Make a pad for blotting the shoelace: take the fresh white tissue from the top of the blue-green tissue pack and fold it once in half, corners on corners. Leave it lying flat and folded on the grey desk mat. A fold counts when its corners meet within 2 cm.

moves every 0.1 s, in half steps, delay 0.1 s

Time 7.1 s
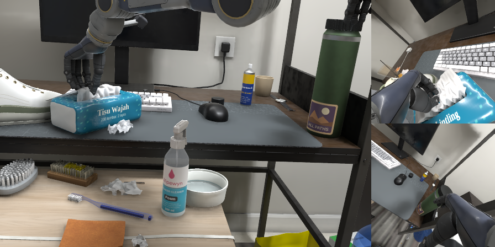C517 R587495435500600500492500600096t515488623i521606624m504606625r487607622l472604602e620498362 L441547468500600500579500439000t516463624i521447626m504449626r487449622l472449610e522490403

Lt500496500i500506499m500504500
Lt500495500
Lt500493500
Lt500493498i499504499m500503498
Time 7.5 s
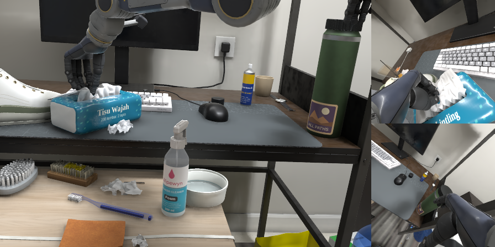C517 R587495435500600500492500600096t515488623i521606624m504606625r487607622l472604602e620498362 L441547468500600500579500439000t515462626i522449626m504452627r487453622l472451610e522490403

Lt501487495i499507497m500504497
Lt502482493i499511496m501506496
Li499510496
Lt502480493
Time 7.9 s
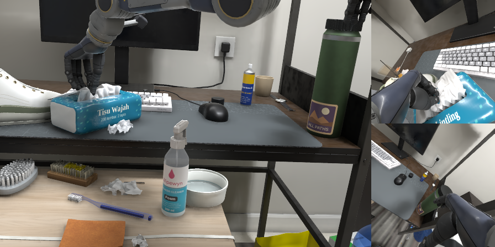C517 R587495435500600500492500600096t515488623i521606624m504606625r487607622l472604602e620498362 L441547468500600500579500439000t515463626i522451625m504453625r487453622l472451610e522490403

hold
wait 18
L502490499
L502480499
L503474498
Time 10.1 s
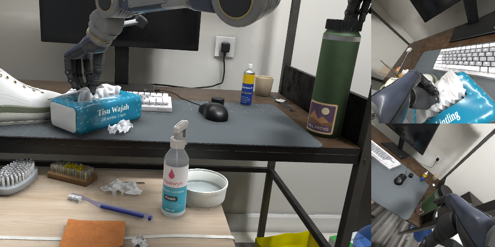C517 R587495435500600500492500600096t515488623i521606624m504606625r487607622l472604602e620498362 L441546468500600500579500439000t515462625i522450626m504452626r487453622l472451610e522490403

L503474498
L502468499
L500462500
L501458497
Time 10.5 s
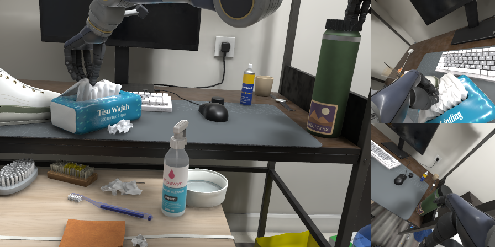C517 R587495435500600500492500600096t515488623i521606624m504606625r487607622l472604602e620498362 L441540468500600500579500439000t515462625i522450626m504452626r487453622l472451610e523490403

L502454496
L503450498
L502448499
L502448499
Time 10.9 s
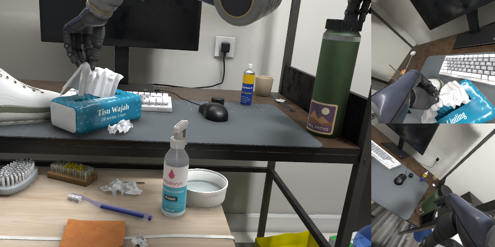C517 R587495435500600500492500600096t515488623i521606624m504606625r487607622l472604602e620498362 L441529468500600500579500439000t515462625i522450626m504452626r487453622l472451610e523489405

L502452499
L502472499
L502490499
hold
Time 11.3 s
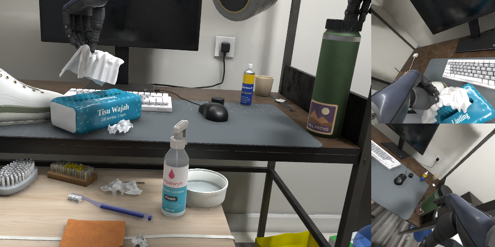C517 R587495435500600500492500600096t515488623i521606624m504606625r487607622l472604602e620498362 L441521468500600500579500439000t515462625i522450626m504452626r487453622l472451610e522488406

hold
hold
hold
hold
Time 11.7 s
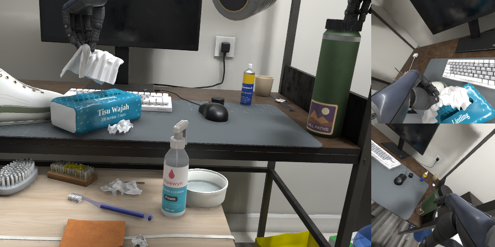C517 R587495435500600500492500600096t515488623i521606624m504606625r487607622l472604602e620498362 L441521468500600500579500439000t515462625i522450626m504452626r487453622l472451610e522487406

hold
hold
hold
hold
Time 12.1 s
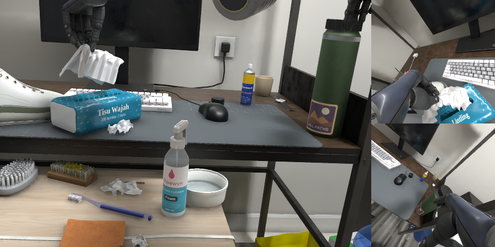C517 R587495435500600500492500600096t515488623i521606624m504606625r487607622l472604602e620498362 L441521468500600500579500439000t515462625i522450626m504452626r487453622l472451610e522487406

hold
hold
hold
hold
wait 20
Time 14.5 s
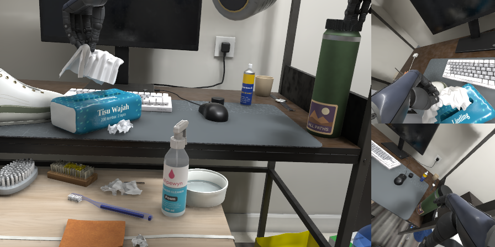C517 R587495435500600500492500600096t515488623i521606624m504606625r487607622l472604602e620498362 L441521468500600500579500439000t515462625i522450626m504452626r487453622l472451610e522487406

hold
hold
hold
hold
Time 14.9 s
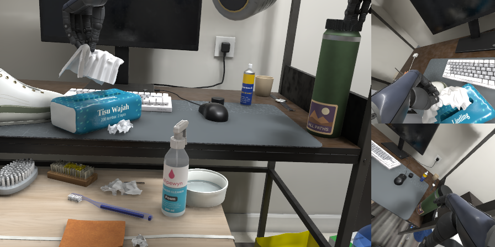C517 R587495435500600500492500600096t515488623i521606624m504606625r487607622l472604602e620498362 L441521468500600500579500439000t515462625i522450626m504452626r487453622l472451610e522487406

hold
hold
hold
hold
hold
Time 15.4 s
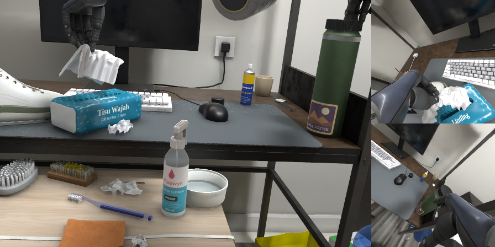C517 R587495435500600500492500600096t515488623i521606624m504606625r487607622l472604602e620498362 L441521468500600500579500439000t515462625i522450626m504452626r487453622l472451610e522487406

hold
hold
hold
hold
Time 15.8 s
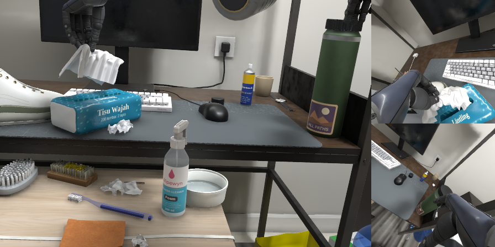C517 R587495435500600500492500600096t515488623i521606624m504606625r487607622l472604602e620498362 L441521468500600500579500439000t515462625i522450626m504452626r487453622l472451610e522487406

hold
hold
hold
hold
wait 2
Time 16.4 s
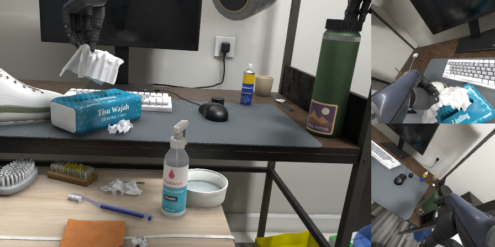C517 R587495435500600500492500600096t515488623i521606624m504606625r487607622l472604602e620498362 L441521468500600500579500439000t515462625i522450626m504452626r487453622l472451610e522487406

hold
hold
hold
hold
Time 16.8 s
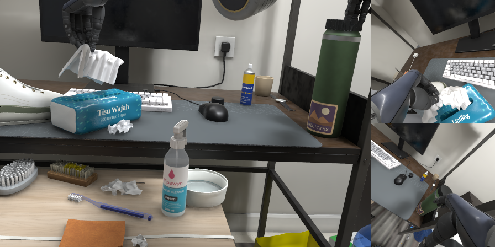C517 R587495435500600500492500600096t515488623i521606624m504606625r487607622l472604602e620498362 L441521468500600500579500439000t515462625i522450626m504452626r487453622l472451610e522487406

hold
hold
hold
hold
hold
